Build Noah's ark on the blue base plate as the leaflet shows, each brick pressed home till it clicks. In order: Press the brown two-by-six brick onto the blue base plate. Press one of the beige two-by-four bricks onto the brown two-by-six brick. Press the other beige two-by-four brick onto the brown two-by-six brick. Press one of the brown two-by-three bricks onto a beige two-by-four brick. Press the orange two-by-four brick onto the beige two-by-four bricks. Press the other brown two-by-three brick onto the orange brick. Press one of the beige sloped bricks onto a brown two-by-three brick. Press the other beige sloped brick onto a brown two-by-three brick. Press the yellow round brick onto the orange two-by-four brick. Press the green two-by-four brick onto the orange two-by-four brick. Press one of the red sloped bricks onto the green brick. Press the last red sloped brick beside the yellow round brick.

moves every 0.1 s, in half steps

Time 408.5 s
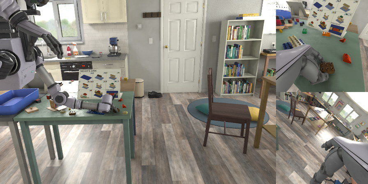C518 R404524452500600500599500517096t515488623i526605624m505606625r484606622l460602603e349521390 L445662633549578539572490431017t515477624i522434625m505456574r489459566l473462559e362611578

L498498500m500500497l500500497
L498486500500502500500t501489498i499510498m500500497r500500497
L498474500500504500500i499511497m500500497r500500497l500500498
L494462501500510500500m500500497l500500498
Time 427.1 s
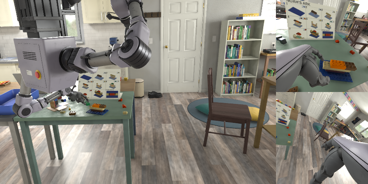C518 R490524519500600500559500580096t515488623i526605624m505606625r484606622l460602603e494521436 L385643634565575489498487401034t515487624i523420625m505456573r489460565l473462559e310615545

L402528478503480505500m500500501r500500501
L408534479502480502500
L424538481502484502500
L440536484502488502500
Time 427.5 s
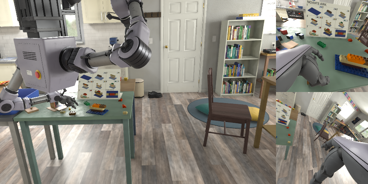C518 R490524519500600500559500580096t515488623i526605624m505606625r484606622l460602603e494521436 L365649630564577499512489401034t515487624i523420625m505456574r489460566l473462559e289603540

L463528490502492502500
L479522494
L492512499500498500500
hold
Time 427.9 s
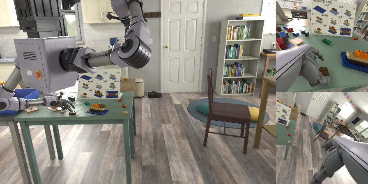C518 R490524519500600500559500580096t515488623i526605624m505606625r484606622l460602603e494521436 L360654628563578502516490402034t515487624i523420625m505456574r489460566l473462559e286600538

hold
hold
L502512500t501496500i500503500
L502526500t500495500i499505500
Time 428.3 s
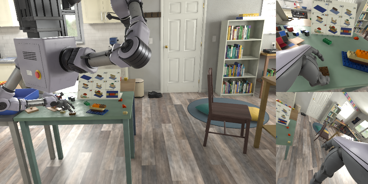C518 R490524519500600500559500580096t515488623i526605624m505606625r484606622l460602603e494521436 L360656628563578502516490402031t515485624i523422625m505456574r489460566l473462559e286601538

L500530500
L500528500t500496500i500505500
L500522500t500497500i499504500
L500512500t500497500i499504500
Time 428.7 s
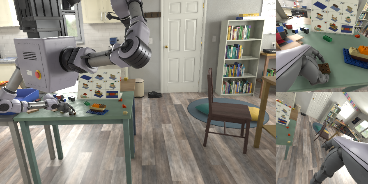C518 R490524519500600500559500580096t515488623i526605624m505606625r484606622l460602603e494521436 L360661628563577502516490402024t515481624i523427625m505456574r489460566l473462559e290603536

L498506500t500497500i500504500
Lt500496500i499504500
Lt500496500i499504500
Lt500496500i500504500
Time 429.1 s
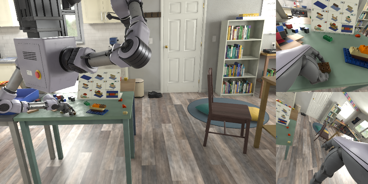C518 R490524519500600500559500580096t515488623i526605624m505606625r484606622l460602603e494521436 L360662628563578502516490402017t515477624i522432625m505456574r489460566l473462559e290603536

Lt500496500i500504500
Lt500499500i500501500
Lt501495499i500505498m500500499r500500499
Lt501491498i499509497m500500497r500500497l500500497
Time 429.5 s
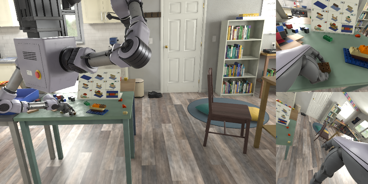C518 R490524519500600500559500580096t515488623i526605624m505606625r484606622l460602603e494521436 L360661628563578502516490402016t515476624i522433625m505456574r489460566l473462559e290603536

L500498500t501489498i499511497
L504486503m500500497r500500497
L510472504500502500500m500500497r500500497l500500498
L523458510500506500500m500500497l500500498
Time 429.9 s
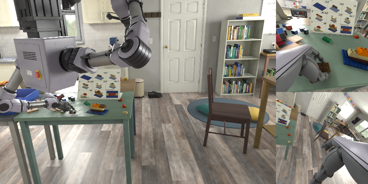C518 R490524519500600500559500580096t515488623i526605624m505606625r484606622l460602603e494521436 L361658629563578501515489402015t514475624i522434625m505456570r489460562l473462556e289603537

L539450519500512500500m500500497r500500497l500500498
L560450528500520500500
L577452535500526500500m500500497r500499497l500499498
L589458539500528500500
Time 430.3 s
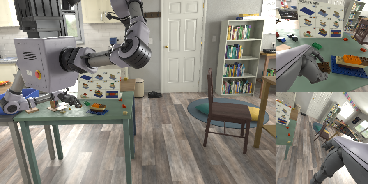C518 R490524519500600500559500580096t515488623i526605624m505606625r484606622l460602603e494521436 L375647635563578492500490401015t514475624i522434625m505456566r488459558l473462553e295608545

L592468542500528500500t502489497m500500497r500499498l500499498
L587482539500526500500
L570496532500522500500m500499498r500499499l500499499
L549508522500516500500
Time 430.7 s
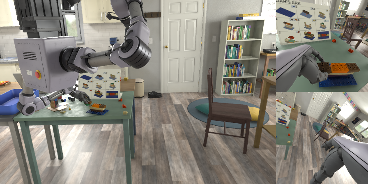C518 R490524519500600500559500580096t515488623i526605624m505606625r484606622l460602603e494521436 L392644642560578481482490402015t514475624i522434625m505456564r488458557l472461552e313617557

L534514516500512500500
L515516507t503490498i499511497r500499499l500499499
L506514503
hold
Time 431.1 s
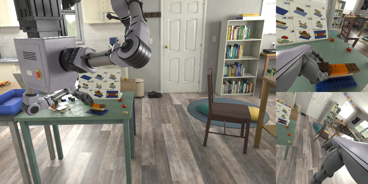C518 R490524519500600500559500580096t515488623i526605624m505606625r484606622l460602603e494521436 L395648643559578479479490403015t515475624i522434625m505455563r488457556l472460551e318619560

hold
L498500500
hold
hold
hold
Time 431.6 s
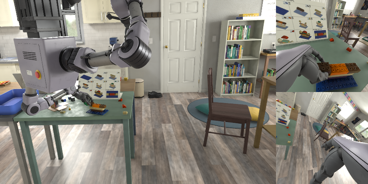C518 R490524519500600500559500580096t515488623i526605624m505606625r484606622l460602603e494521436 L395648643559578479479490403015t515475624i522434625m505455563r488457556l472460551e318619560

L503502496500502500500
L503504494500504502500
L503506496
L502506500
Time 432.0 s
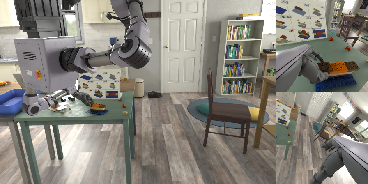C518 R490524519500600500559500580096t515488623i526605624m505606625r484606622l460602603e494521436 L395649642558578478477489403015t515475624i522434625m505455563r488457556l472460551e319619560

L500508500
L500510500
hold
L500504500
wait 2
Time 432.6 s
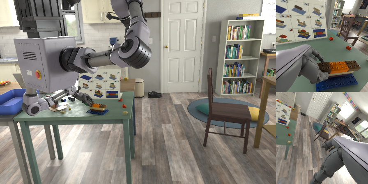C518 R490524519500600500559500580096t515488623i526605624m505606625r484606622l460602603e494521436 L396650642558578478477490403015t515475624i522434625m505455563r488457556l472460551e319619559

L498508498498498500500t501487497i499513496
L496512497498496500500t501478494i498521493r500500501l500500501
L497516495t502475493i498524491
L497520495498498502500t502474492
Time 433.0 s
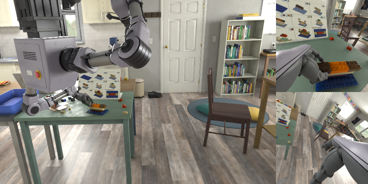C518 R490524519500600500559500580096t515488623i526605624m505606625r484606622l460602603e494521436 L395651642560577478479489403014t515475624i522435625m505455563r488457556l472460551e319619559

L497516495497500504500i498524490r500500499
Ll500500499
L499506496500500502500
L499500496
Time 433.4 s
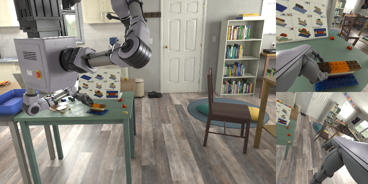C518 R490524520500600500559500580096t515488623i526605624m505606625r484606622l460602603e494521436 L395651642559578478479489403014t515475624i522435625m505455563r488457556l472460551e319619559

L500500498502500500500
hold
L500502500500500500500
hold
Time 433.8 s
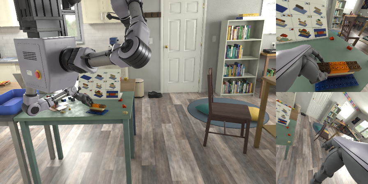C518 R490524519500600500559500580096t515488623i526605624m505606625r484606622l460602603e494521436 L395650642559578478479489403014t514475624i522435625m505455563r488457556l472460551e319619559

Lt503481495i499518494
Lt501493499i500506499
L500500498t500501500i500499500
L500498498
L500496498t500501500
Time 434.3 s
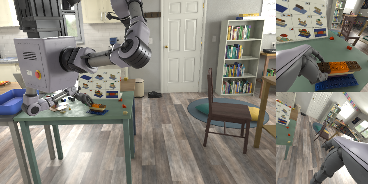C518 R490524519500600500559500580096t515488623i526605624m505606625r484606622l460602603e494521436 L395650642559578478479489403017t514476624i522433625m505455563r488457556l472460551e319619559

L500490500i500500499
L500484500t500503500i500498500
L498480502500498500500t501506500i501493500m500501503r500501503l500501502
L492476501500494500500t501510500i501489501m500501507r500501505l501502505
